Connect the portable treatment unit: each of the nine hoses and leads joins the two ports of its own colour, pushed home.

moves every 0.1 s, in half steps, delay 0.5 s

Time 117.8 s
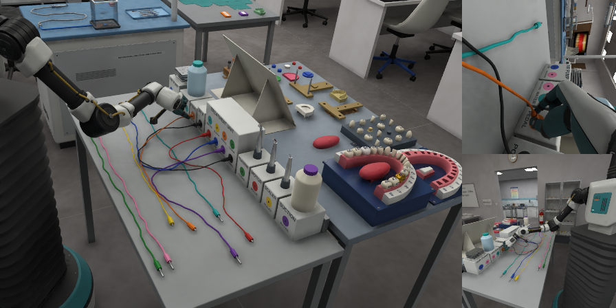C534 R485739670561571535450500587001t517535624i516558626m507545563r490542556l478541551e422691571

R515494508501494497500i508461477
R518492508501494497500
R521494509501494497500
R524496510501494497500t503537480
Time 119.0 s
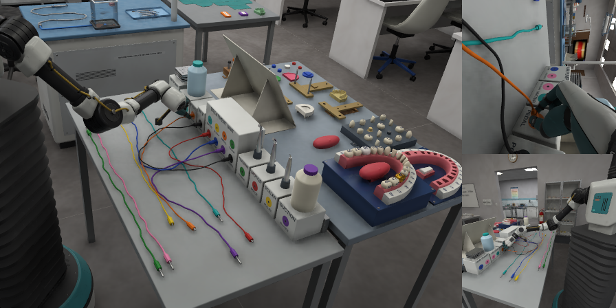C534 R486739671557572540444499583000t519537624i516559626m507545563r490543556l478542551e424688573

R488498500501514497500t500522491i504476489
R490496499501510497500t501508498i501492498
Rt502500500i501501500
Rt502498499i500503500
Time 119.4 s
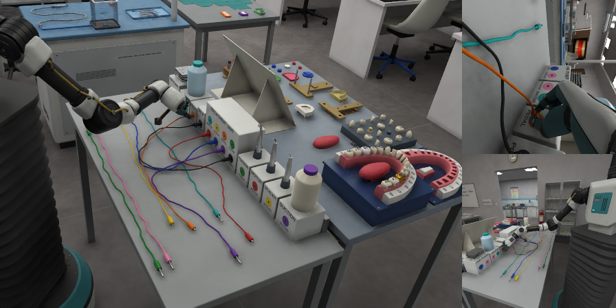C534 R486739671559571537447500585000t518537624i516559626m507545563r490543556l478542551e423690573

Rt502496499i500505499
Rt500493499i499508499m500501503r500499502l500499504
Rt498493500i499505499m500499504r500498506l500499503
Rt497497501i499502500m500499508r500499504l501498506
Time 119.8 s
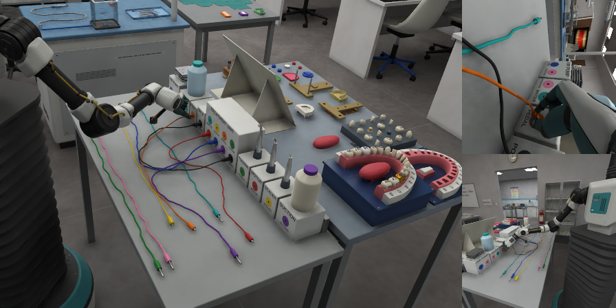C534 R485739671563571533453500588002t517535625i516559626m507545563r490543556l478542551e421692571

R497494499501500502500t498499500m500500505l500500503
R495480498501504506500t499500500m500501504r500500502l500500503
R493462495503508514500t499500500m500500502l500500502
R490452494505512522500m499500502r500500502
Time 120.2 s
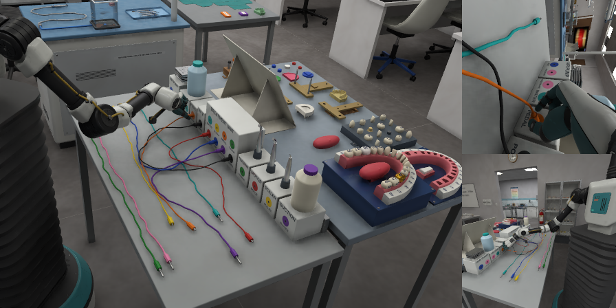C534 R485739671563570533454500589013t518528624i515567625m507545565r490542559l478541553e420692571

R488452495505516527500m499500502r500500502l501500501
R484460495505518529500m500500502r500500502l501500501
R478468494506520531500r500500502
R473476492504520532500
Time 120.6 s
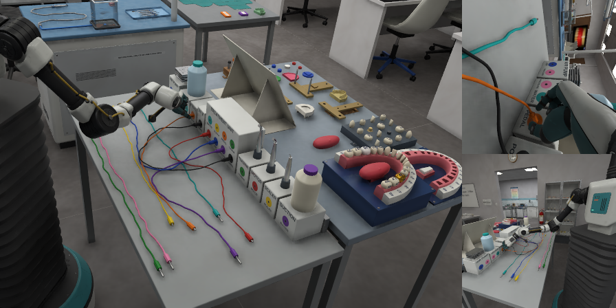C534 R484737671561572532455498589013t516527624i515567626m507544571r490541562l478540557e421692571

R469484489504522532500m500500501r500499501l500499501
R466490489503522530500r500499501
R463498486503524530500
R463502486505524529500
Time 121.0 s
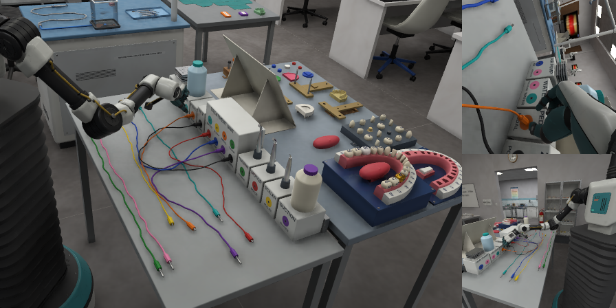C534 R482729669549582529467487594013t515527624i515567626m506544573r490541564l479540559e424689567

R461508483504526528500
R463510482504528525500
R463512482506528524500
R467514481509528525500
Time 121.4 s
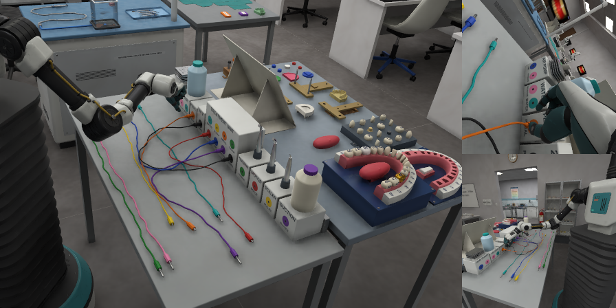C534 R474727667532592524489479597013t515527624i515566626m507544574r490540566l478539560e425689562

R472512481508528523500
R476510481510530522500
R477508483510530522500
R481506485512528523500
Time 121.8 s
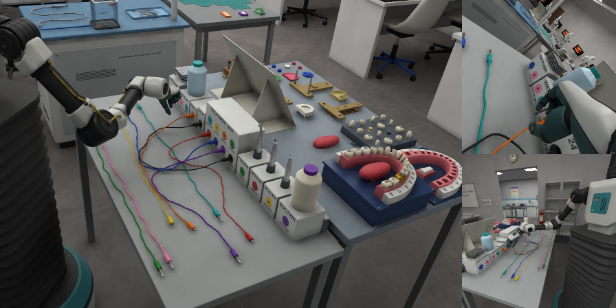C534 R466730663519596522513475596013t515527624i515566626m507544574r490540566l478539560e422691556

R481504485512528523500
R482504487511526524500
R482502487512526526500
R483502489512526526500
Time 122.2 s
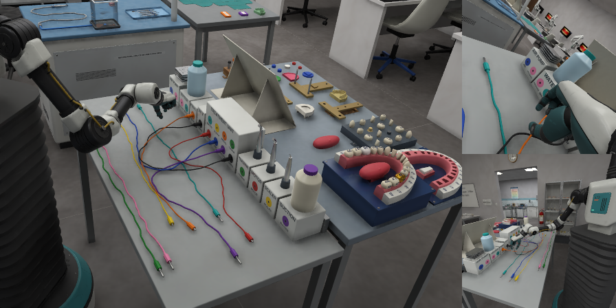C534 R461732659508596526537473589013t515527624i515566626m507544574r490540566l478539560e418693550

R482502487512526526500
R480502488511524528500
R478502489511524528500
R476502490509522529500
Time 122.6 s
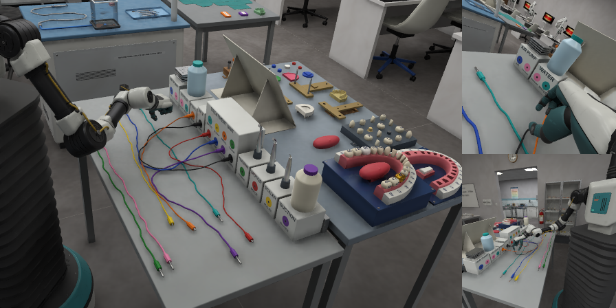C534 R457734656498595533555474579013t515527624i515566626m507544574r490540566l478539560e416693547

R473504488506522528500
R473504488505520527500
R474506489506518524500
R477506492504514520500
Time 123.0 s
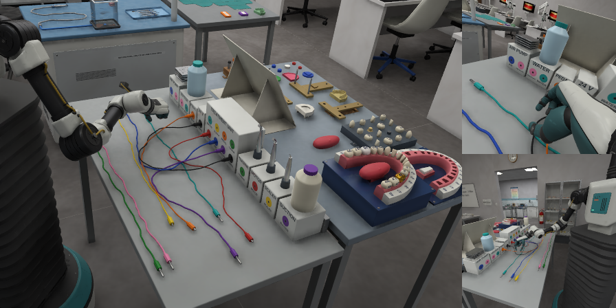C534 R453734654486589543575482564013t515527624i515566626m507544574r490540566l478539560e413694542

R483506493501510515500
hold
R496500500
R498498501500500500500
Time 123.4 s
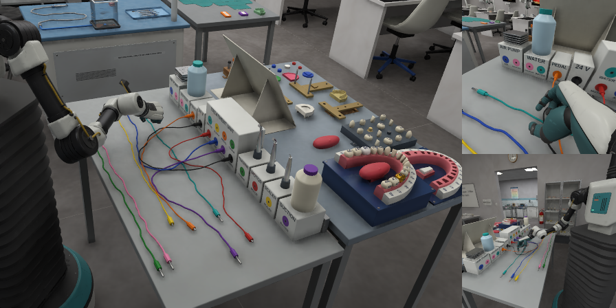C534 R448735652477584549585493553013t515527624i515566626m507544574r490540566l478539560e411694539

R498498501
hold
hold
hold
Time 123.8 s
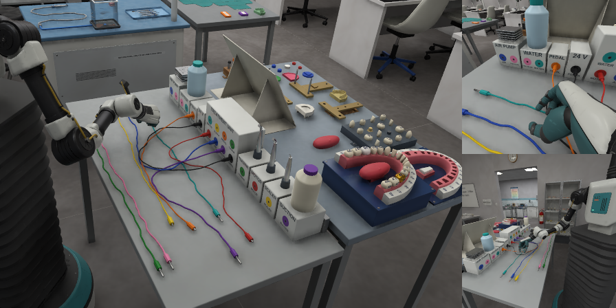C534 R445736651472581552588500547013t515527624i515566626m507544574r490540566l478539560e409694538

R499500503
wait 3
B503501500
B511506500
B522512500
B532517499
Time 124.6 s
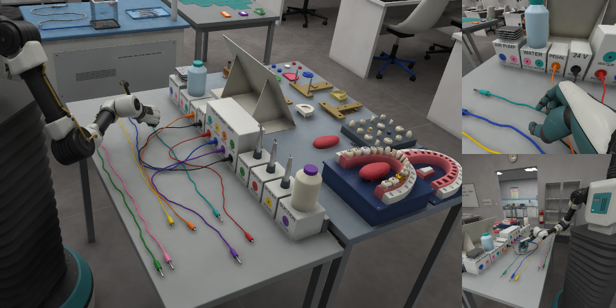C534 R445737651472581552588500547013t515527624i515566626m507544574r490540566l478539560e409695538

B540521499
B545524499
B545525499
B542522499
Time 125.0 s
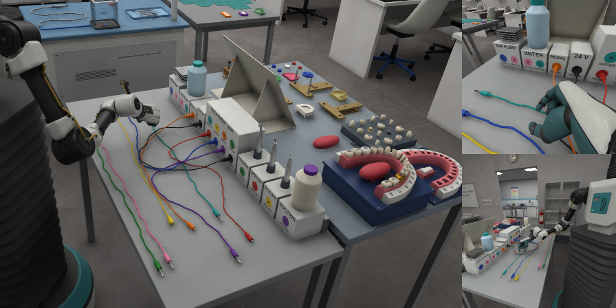C534 R445737653472581552588500547013t515527624i515566626m507544574r490540566l478539560e409695540

B536519500
B527514500
B515508500
B505503500
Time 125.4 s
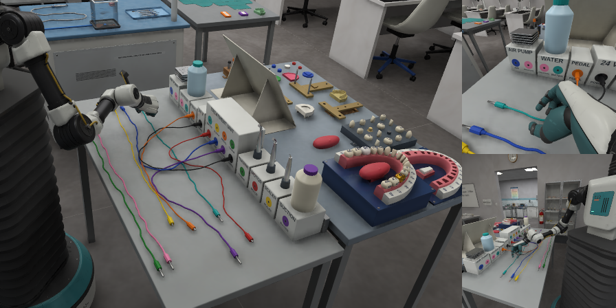C534 R441737674473581552588500547013t515527624i515566626m507544574r490540566l478539560e405695558

hold
hold
hold
hold
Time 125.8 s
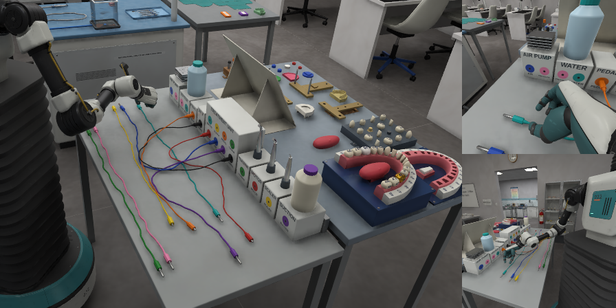C534 R438737689473581551588500547013t515527624i515566626m507544574r490540566l478539560e402694575

hold
hold
hold
hold
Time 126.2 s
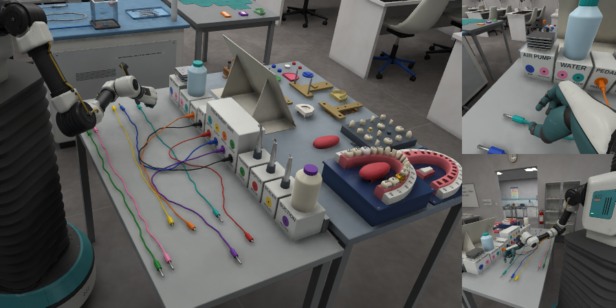C534 R438737688473581552588500547013t515527624i515566626m507544574r490540566l478539560e402694576

R492506511
R485518526
R479528537
R478534539
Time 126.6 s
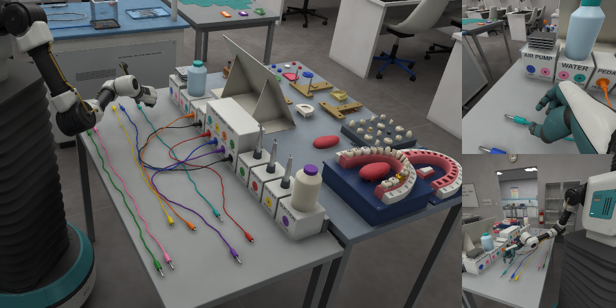C534 R437737689473581552588500547013t515527624i515566626m507544574r490540566l478539560e401695576

R482536530
R488534520
R494526510
R497518504
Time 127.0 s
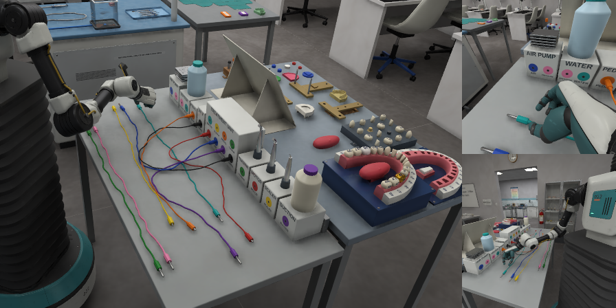C534 R436740692472581552588500547013t515527624i515566626m507544574r490540566l478539560e398697579

R498508501
hold
hold
Rt499505500i500494500
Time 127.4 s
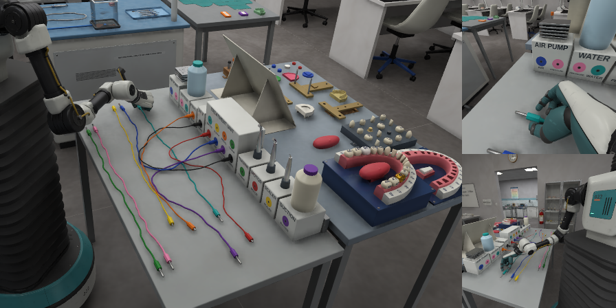C534 R433747698472581552588500547013t515527624i515566626m507544574r490540566l478539560e390703588

hold
Rt499505500i500493500
Rt499505500i501492500
Rt499505500i501492500
Rt499505500i501491499
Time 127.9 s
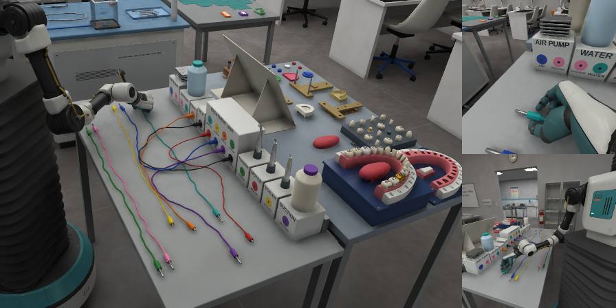C534 R432748698473581552588500547013t516527624i515566626m507544574r490540566l478539560e388704589

Rt499505498i501492497
Rt500514495i503483493m500500498r500500498l501501498
Rt501523491i504476489m500500497r500500497
Rt502525490i505475489m500500497l501500497
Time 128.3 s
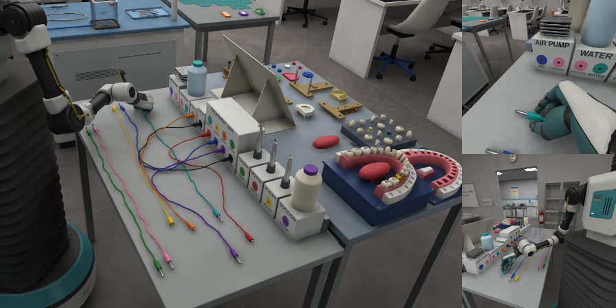C534 R433748698473581552588499547005t516532625i515561627m506544574r490540566l478539560e388704589

Rt501525490m500500497r500500497l501500497
Rm500500497r500500497
Rm500500497r500500497l500500498
Rm500500497r500500497l500500498
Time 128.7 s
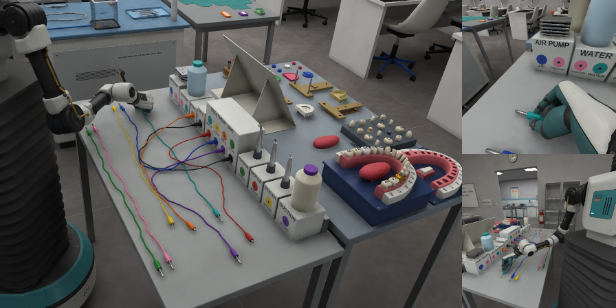C534 R433748698473581552588500547002t516533625i516557626m506544574r490540565l479539559e388704589

hold
Rm500500497r500501497l500501498
R505496497498504501500
R515486494496510505500m500500497l500501498
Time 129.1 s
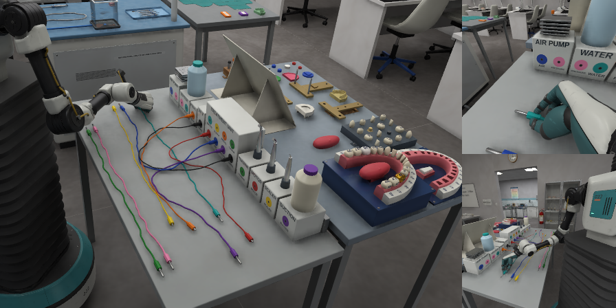C534 R432749698473581552588500547001t516534624i516556626m506544569r490540561l479539556e388704589

R527478490494520506500
R535478490493528508500t502518494i504481493m500501498r500501499l500501499
R537484489491534509500t501511497i502487496m500501498l500501499
R541484491492538507500r500501499
R537484493494538506500t502511497i499487495r499501499
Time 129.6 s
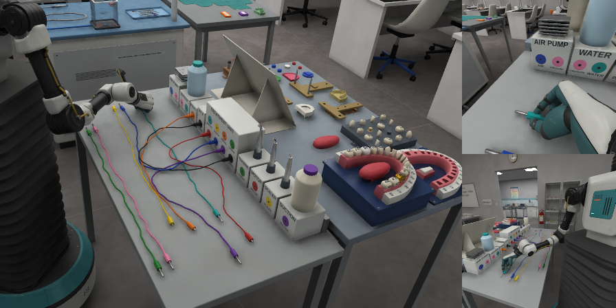C534 R433748697473581552589501545001t516534624i516557626m507544565r490541557l478540553e389704589

R532484496496538505500t503514496i501486495r499502499
R528484496495540503500t503513496i502488496
R523484497494540501500
R519484497496540502500
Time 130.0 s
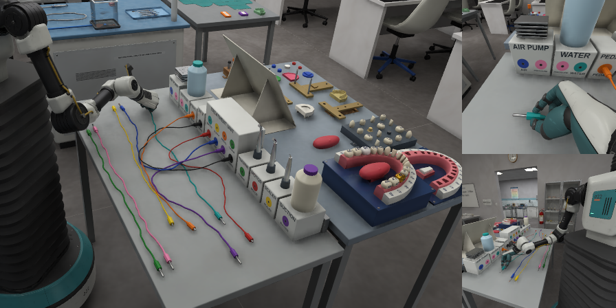C534 R441745695479582553596508526003t515534624i518557627m507545563r490542556l478541551e392703590

R515484494496540502500
R512486493497538499500
R509488491497538499500
R508490489497540499500
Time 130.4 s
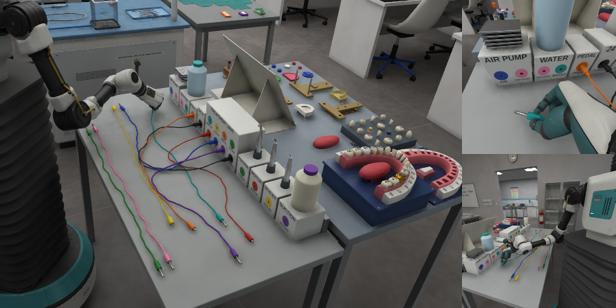C534 R449742694491584554599512498003t516533625i516557626m507545562r490543556l478542551e392703595

R507490487495540498500
R506490485496538497500
R507492483495538496500
R510494481497538495500
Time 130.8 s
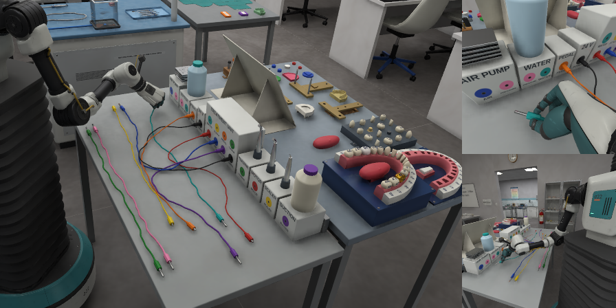C534 R453740693506585553595512470003t516533625i516557626m507545562r490543556l478542551e389705602

R515496481496538493500
R520496478497538490500
R526496477499538489500
R531496477500536487500
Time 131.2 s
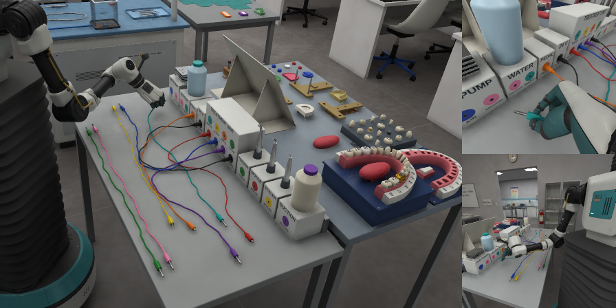C534 R455738690521586547583510445003t516533625i516557626m507545562r490543556l478542551e386705610

R536498478500530487500
R535502485500522488500
R532504492501514493500
R521506497500508496500
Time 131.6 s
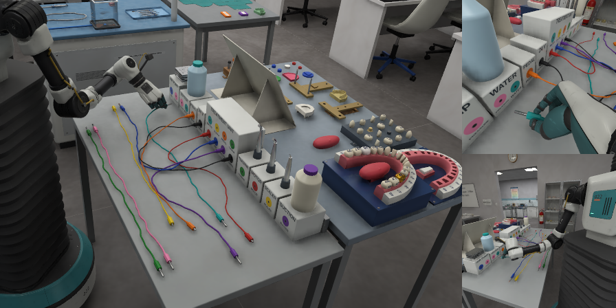C534 R460738684540585536562504422003t516533625i516557626m507545562r490543556l478542551e386704618

hold
hold
hold
hold
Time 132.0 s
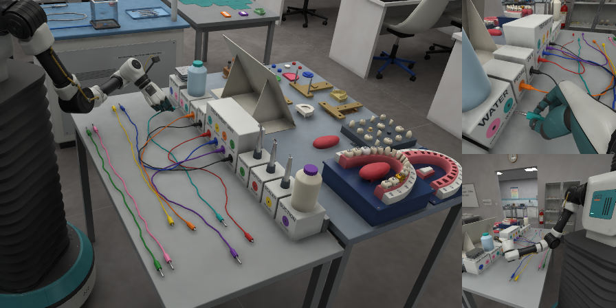C534 R468738681551581529549500413003t516533625i516557626m507545562r490543556l478542551e389703621

hold
hold
hold
R499496498
hold
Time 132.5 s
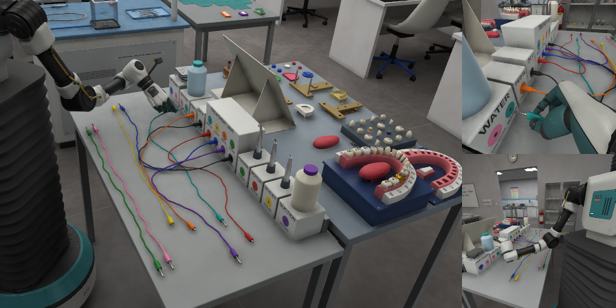C534 R470739681553580527547499412003t516533625i516557626m507545562r490543556l478542551e390702623

R497496499502500499500
R497496499
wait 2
R505494504497502504500
R509492509497506506500t503513496
R509492509
R506494506
R504496503
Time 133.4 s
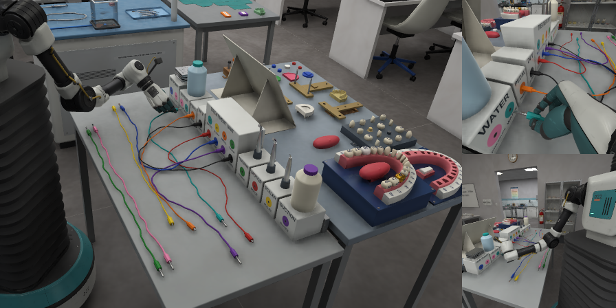C534 R470739681553580528547500412003t516533625i516557626m507545562r490543556l478542551e390702622

R504494503
R503496501
R503496501
R504496503
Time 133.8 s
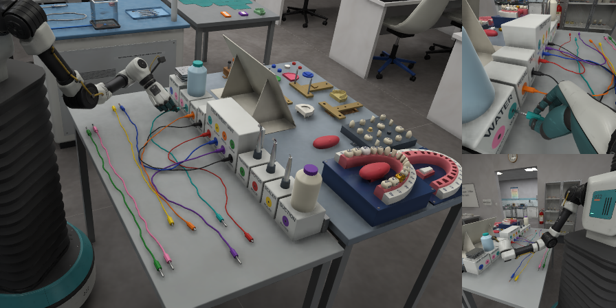C534 R471739682551582525544500410003t517533625i516557626m507545562r490543556l478542551e392700626

R504496503
R503496501
R500496500
hold
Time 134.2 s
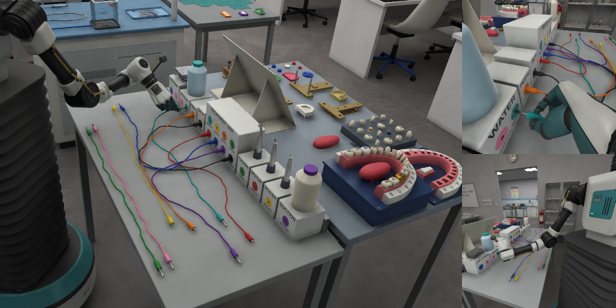C534 R472739683551582525544500410003t517533625i516557626m507545562r490543556l478542551e392700627

hold
R504496503t502518494i503483493m500500501
R507498505t502519493i503481492
R511496508500502500500
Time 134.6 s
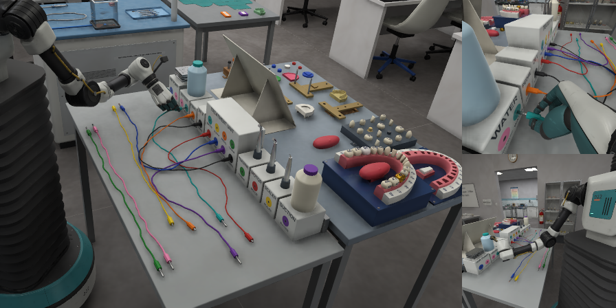C534 R474739683551582525544500410003t517533625i516557626m507545562r490543556l478542551e393699628

R512496509t503521492i504479491
R515496510500504500500t504524491i505475489
R516496512t506527488i506471486
R508498507t506531486i507468483
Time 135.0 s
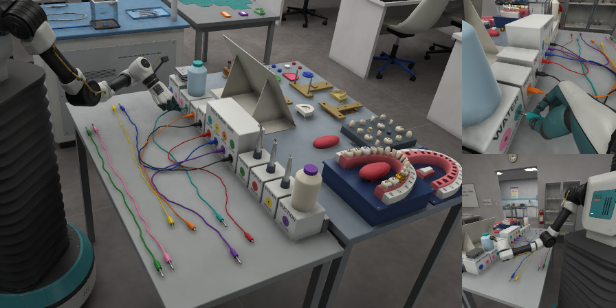C534 R474739684551582525544500410003t517534625i517557626m507545563r490543556l478542551e393699628

R501496502502498499500t507534483i508465480
R497494499t507536481i508461477
R496496497t505529487i506470485
R496496497500498500500t501510497i502489497
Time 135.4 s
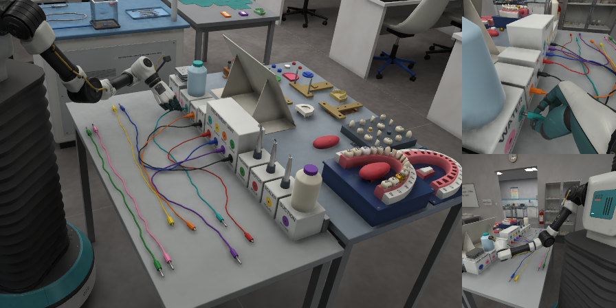C534 R476739685551582524543500409002t515535624i516557626m507545563r490543556l478542551e394697631

Rt500499500i500501500
Rt499497500i499503500
Rt499495500i499504499
Rt500492500i499508499m500498503r500498504l501498504
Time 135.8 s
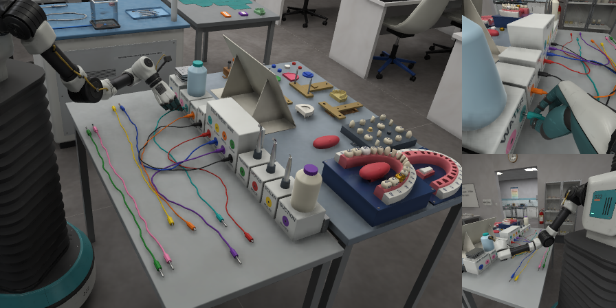C534 R476739685551582525543500410001t516535624i516557626m507545563r490543556l478542551e395697631

Rt500495500m500499503l500499503
Rt500498500i500504500m500499507r500498507l501498506
Rt500501500i500499500m500500504r500500504
Ri500498500r500500504l500500503
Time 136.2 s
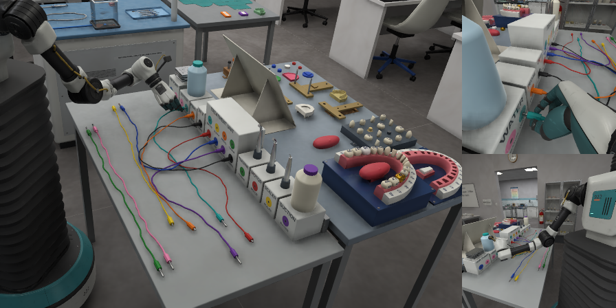C534 R476739685551583525544500410005t515532624i515560626m507545563r490543556l478542551e395698630

Rm500500502l500500502
Rr500500502
Rm499500502
Rm499500502r500499501l501500501
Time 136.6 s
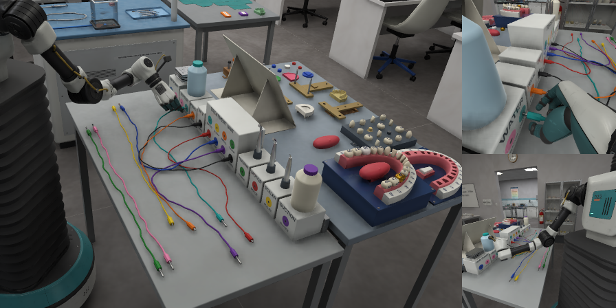C534 R476739685551583525544500410013t515527624i515567626m507544568r490541561l478539556e395698630

R494498497502498492500m500500502r500499501
R487500493508498482500m500500502
R481504490514498472500m500500502r500500501
R480506488517498468500
R481506490517496468500
R482504492514496472500
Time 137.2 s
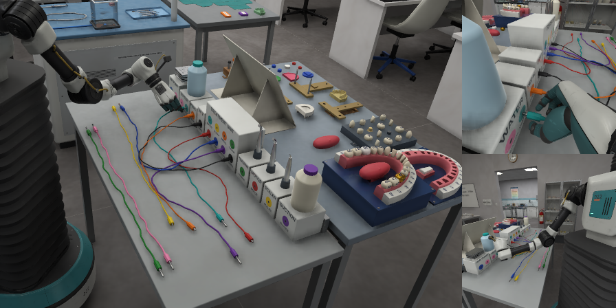C534 R476739685551583525544500410012t515528624i515566626m506543571r490541565l478539559e395698630

R485502494511496478500
hold
hold
hold
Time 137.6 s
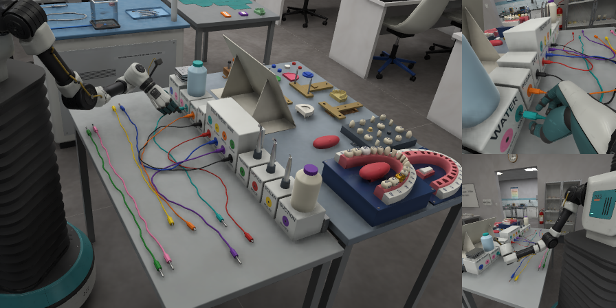C534 R474740683563570532545500411012t515528624i515565626m506543574r490540566l479539560e390702624

Rt500505500i501494500
hold
Ri501494500
Rt500504500i500497500
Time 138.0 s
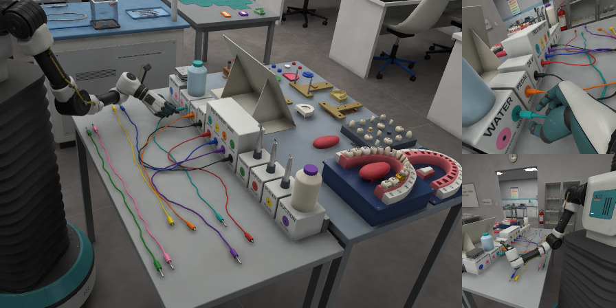C534 R472740682572557539547500412012t515528624i515565626m506543574r490540566l479539560e386704619

Rt500505499i500493498r500500499
Rt500502500i500499500r500499500
R500498500t500502499i500496499r500499500
R504498503t501510497i502489496m500500498r500500498l500500498
R507496505t502520492i504478490m500500497r500500497
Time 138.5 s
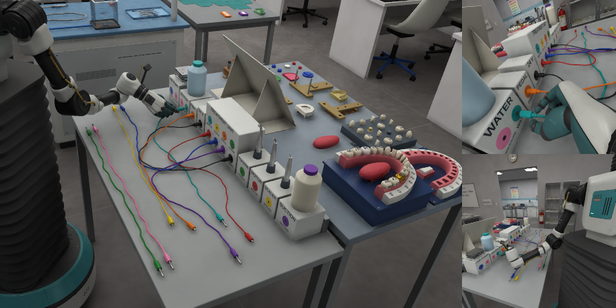C534 R472740682572557539547500412004t515532624i516560626m506543574r490540566l479539560e386704619

R507494508t503525489i505475487m500500497r500500497l501500497
R509494509m500500497r500500497
R513494511m500500497r500500497l501501497
R517494514m500500497r500500497
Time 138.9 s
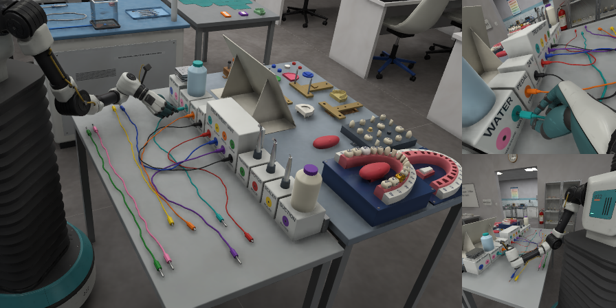C534 R472740682572557539547500412000t515535624i516557625m506543574r490540566l479539560e386704619

R518494517t504523490i505476488m500500497r500500497l500500498
R522492520t504522491i505476489m500500497r500501497l500500498
R525492521t504521491i504477489m500500497l500500498
R529494523t504520492i504478490m500500497r500501498l500501498
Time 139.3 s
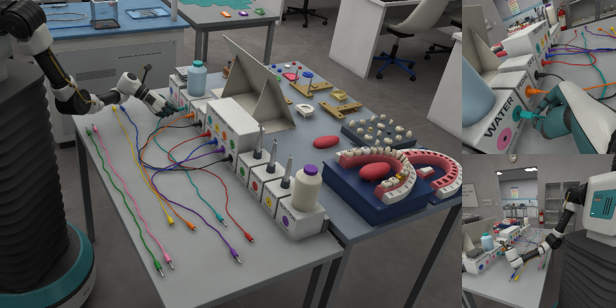C534 R472740683572558538547500412000t514538623i516555625m506543570r490540562l479539556e387704620

R531494524t504519493m500500497r500501498
R532494526t504518493i504479491m500501498l500501499
Ri503480491r500501499l500501499
R518496516m500501499r499502499
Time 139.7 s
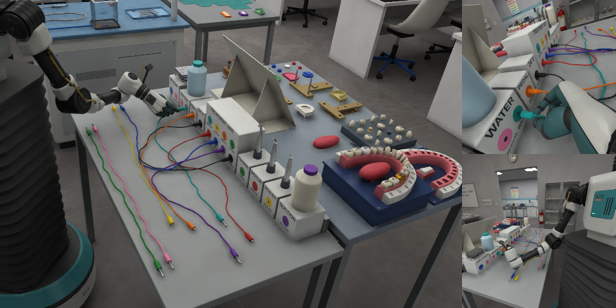C534 R473740683572558538547500411000t513538623i516555625m506544567r490540559l479540554e387703621

Rt504518494i503481492
Ri502481492
R518494517
R514494513
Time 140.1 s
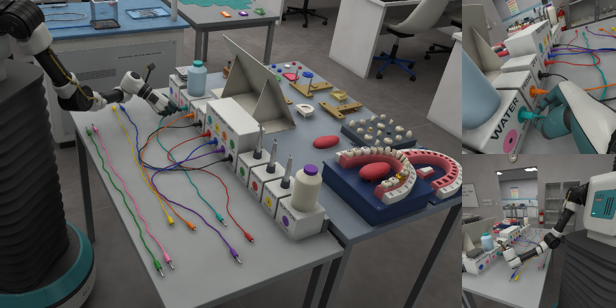C534 R475740684572558537546500411000t513538623i516555625m506544563r490541556l478541552e389702623

R506496506t503517493i502482492
R500498500t503516494i502483493
R495498498t503515495i502484494
R495498498t502510497i501490496m500500502r500499502l500499501
